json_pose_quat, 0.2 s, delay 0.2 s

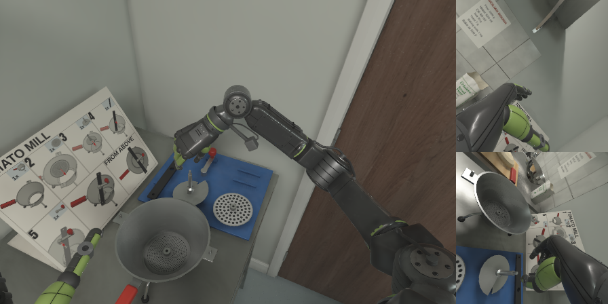R 589 -284 173, 32 -10 -94, 35 94 2, 22, tips 15 20 125, 15 71 126, 6 43 74, -9 40 66, -21 39 60. L 497 97 413, 64 -76 12, -75 -65 -10, 96, tips 15 12 123, 21 -106 124, 4 -106 125, -13 -107 122, -28 -104 102. Camera 239 135 727, 35 -64 -68, -84 -54 7
{"right": {"position": [0.589, -0.284, 0.173], "rotation": [0.169, 0.175, 0.970, -0.019], "gripper": 0.022, "thumb": [0.015, 0.020, 0.125], "index": [0.015, 0.071, 0.126], "middle": [0.006, 0.043, 0.074], "ring": [-0.009, 0.040, 0.066], "little": [-0.021, 0.039, 0.060]}, "left": {"position": [0.497, 0.097, 0.413], "rotation": [0.281, 0.587, -0.309, 0.694], "gripper": 0.096, "thumb": [0.015, 0.012, 0.123], "index": [0.021, -0.106, 0.124], "middle": [0.004, -0.106, 0.125], "ring": [-0.013, -0.107, 0.122], "little": [-0.028, -0.104, 0.102]}}

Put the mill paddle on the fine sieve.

{"right": {"position": [0.593, -0.298, 0.165], "rotation": [0.167, 0.161, 0.973, -0.021], "gripper": 0.011, "thumb": [0.015, 0.026, 0.123], "index": [0.016, 0.064, 0.124], "middle": [0.006, 0.044, 0.073], "ring": [-0.010, 0.040, 0.065], "little": [-0.021, 0.039, 0.059]}, "left": {"position": [0.497, 0.096, 0.413]}}
